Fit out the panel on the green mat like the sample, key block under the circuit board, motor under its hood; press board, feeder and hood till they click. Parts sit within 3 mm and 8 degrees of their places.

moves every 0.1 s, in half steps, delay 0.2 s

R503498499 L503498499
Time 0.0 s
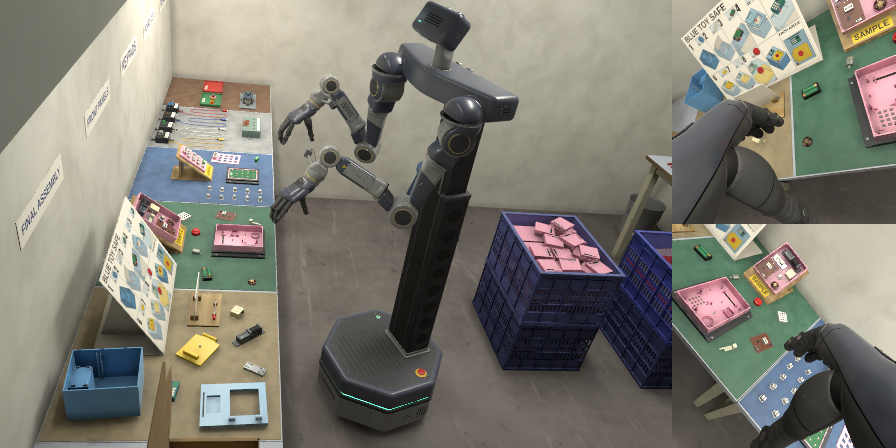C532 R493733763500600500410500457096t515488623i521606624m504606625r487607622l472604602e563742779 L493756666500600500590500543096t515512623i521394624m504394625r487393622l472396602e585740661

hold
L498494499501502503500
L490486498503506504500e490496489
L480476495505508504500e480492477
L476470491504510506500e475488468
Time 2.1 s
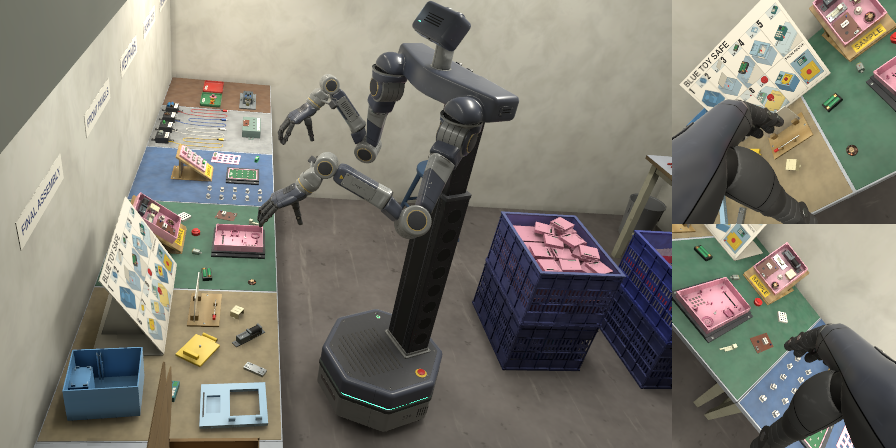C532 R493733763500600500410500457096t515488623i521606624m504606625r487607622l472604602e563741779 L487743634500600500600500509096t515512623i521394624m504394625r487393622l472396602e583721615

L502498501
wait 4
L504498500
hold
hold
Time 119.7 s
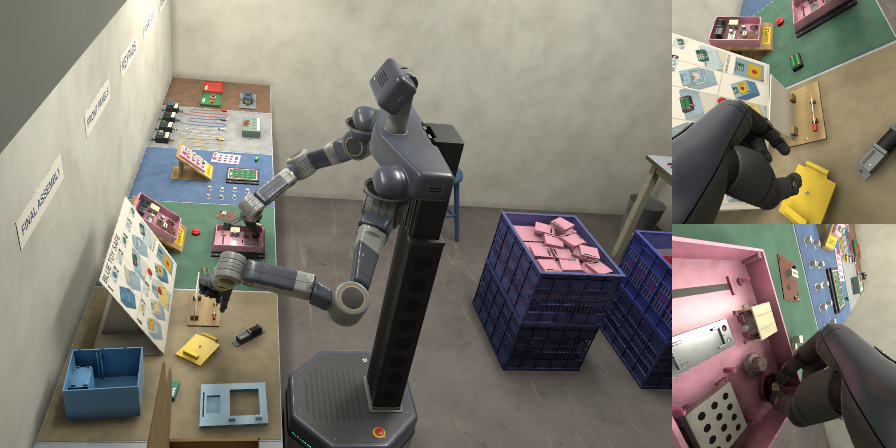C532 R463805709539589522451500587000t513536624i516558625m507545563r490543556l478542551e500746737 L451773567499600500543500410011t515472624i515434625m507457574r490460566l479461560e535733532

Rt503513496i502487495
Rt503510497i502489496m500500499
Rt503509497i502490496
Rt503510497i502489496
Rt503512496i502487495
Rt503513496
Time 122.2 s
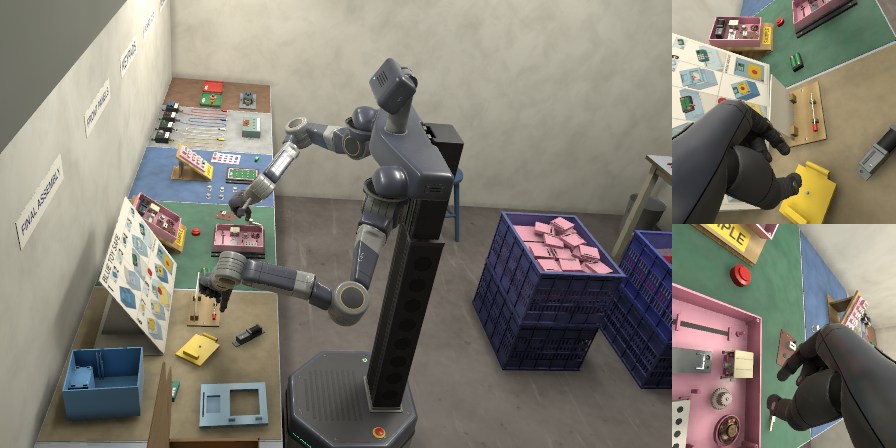C532 R449792712516593534408501540008t515531624i515563626m506544574r490541566l479539560e495721751 L451773567499600500543500410011t515472624i515434625m507457574r490460566l479461560e535733532

R461498515490424501500e552448549
R466500517490424499500e541440536
R472500518490426499500e524424522
R479500516488428497500e504410504
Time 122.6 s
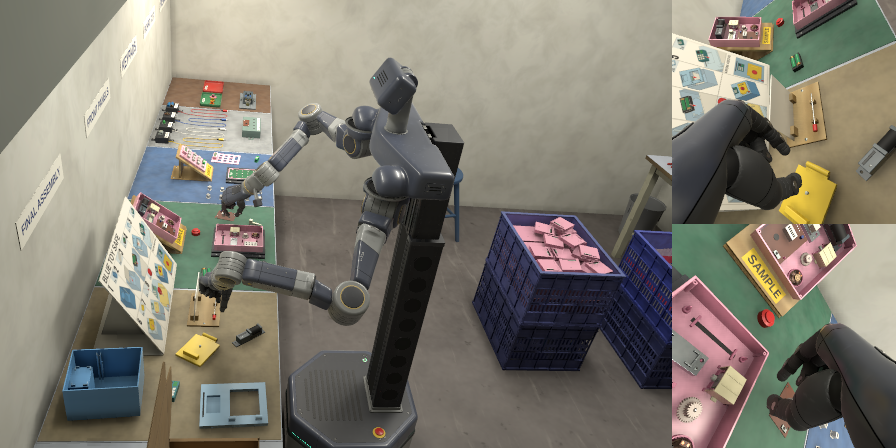C532 R440792715496595532401502483008t515531624i515563626m506544574r490541566l479539560e506711763 L451773567499600500543500410011t515472624i515434625m507457574r490460566l479461560e535733532

R487500515490432495500e468392473
R487496513492448499500e443392445
R489492509496476502500
hold
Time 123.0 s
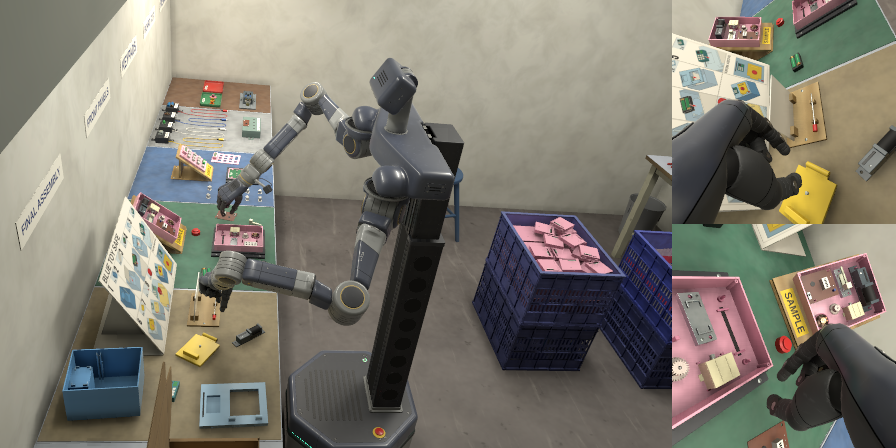C532 R436793718485597520423502436008t515531624i515563626m506544574r490541566l479539560e507691763 L451773567499600500543500410011t515472624i515434625m507457574r490460566l479461560e535733532

hold
hold
hold
hold
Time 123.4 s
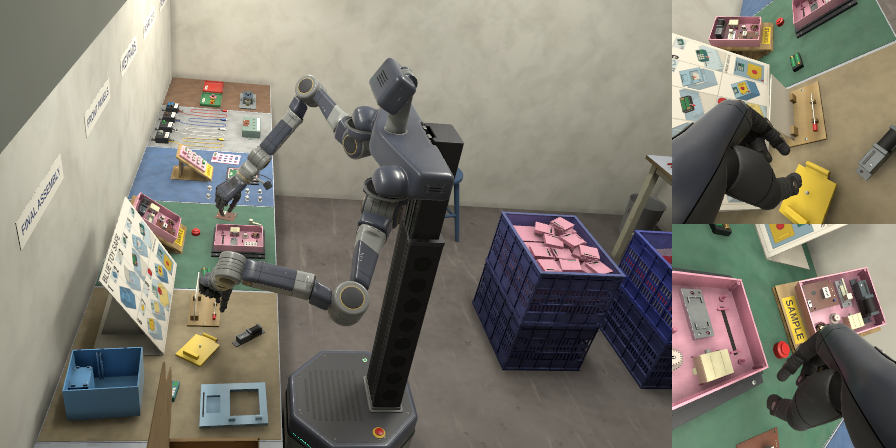C532 R434792719484597518427501432008t515531624i515563626m506544574r490541566l479539560e502683758 L451773567499600500543500410011t515472624i515434625m507457574r490460566l479461560e535733532

hold
hold
R502498498
hold
R502498498
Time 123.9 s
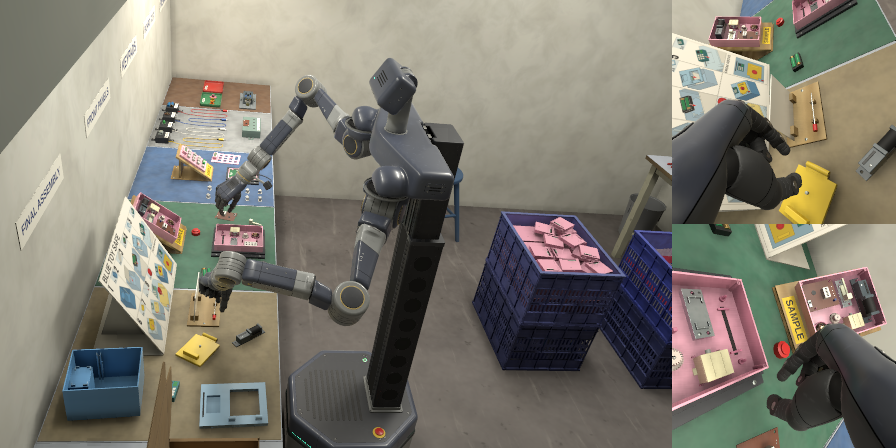C532 R434792719484597518427501432008t515531624i515563626m506544574r490541566l479539560e502683758 L451773567499600500543500410011t515472624i515434625m507457574r490460566l479461560e535733532

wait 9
Re504504504
Re509512511
Re515526517
R502500500e526540526
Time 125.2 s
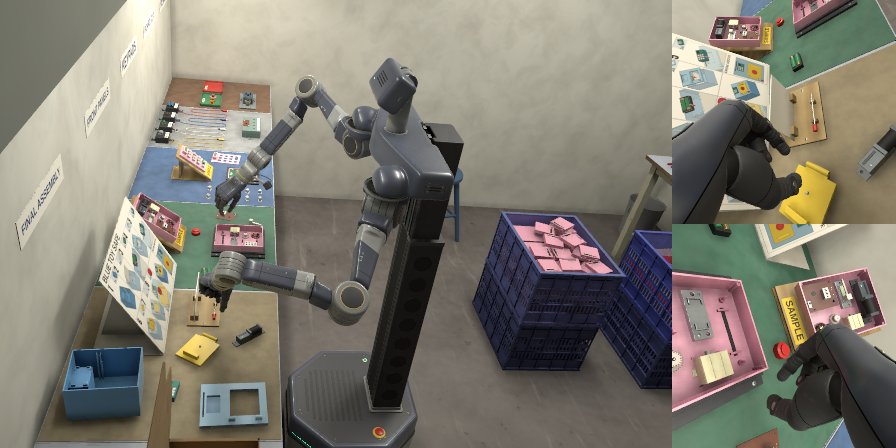C532 R434792719484597518427501432008t515531624i515563626m506544574r490541566l479539560e502683759 L451773567499600500543500410011t515472624i515434625m507457574r490460566l479461560e535733532

R502500500e533558531
Re543570534
Re548582530 Le498500502
Re548586522
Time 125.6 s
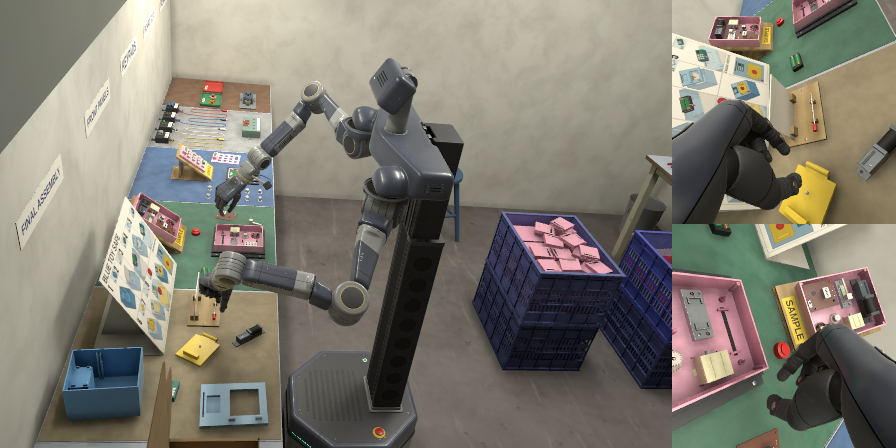C532 R434792719484597518427501432008t515531624i515563626m506544574r490541566l479539560e508692764 L451773567499600500543500410011t515472624i515434625m507457574r490460566l479461560e535733532

Re545590512
Re542594502
Re539596491
Re538596483
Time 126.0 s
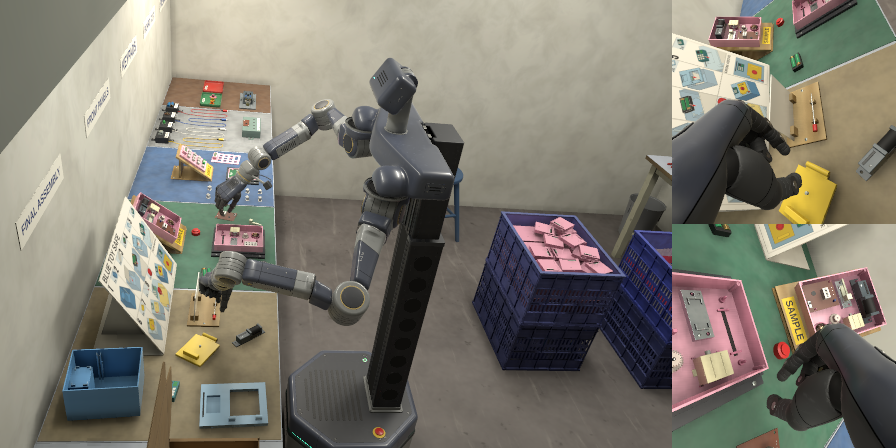C532 R434792719484597518427501432008t515531624i515563626m506544574r490541566l479539560e519710769 L451773567499600500543500410011t515472624i515434625m507457574r490460566l479461560e535733532

R502498500e534594473
R502498502e522568476
Re507530487
hold
